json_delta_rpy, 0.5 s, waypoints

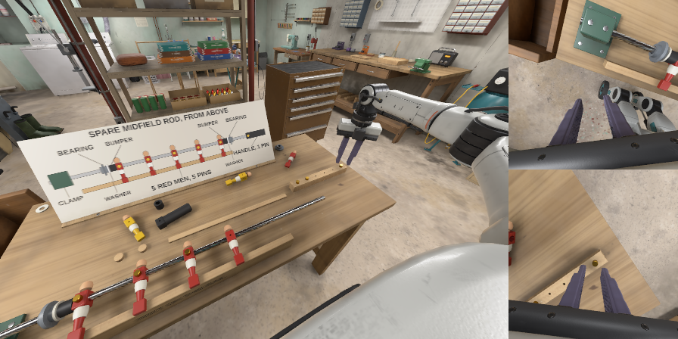R 483 -596 912, 0 1 -100, -70 -72 0, 30. L 239 418 965, -12 -5 -99, 47 -88 -1, 42. Base. Head -25 42. Camera 146 -35 1349, 67 -31 -67, -42 -91 0

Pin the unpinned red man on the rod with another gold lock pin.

{"right": {"position": {"x": 5.2, "y": -9.1, "z": -0.8}, "rotation": {"roll": -0.6, "pitch": -0.2, "yaw": -1.0}}, "left": {"position": {"x": 0.1, "y": 0.0, "z": -0.1}}}
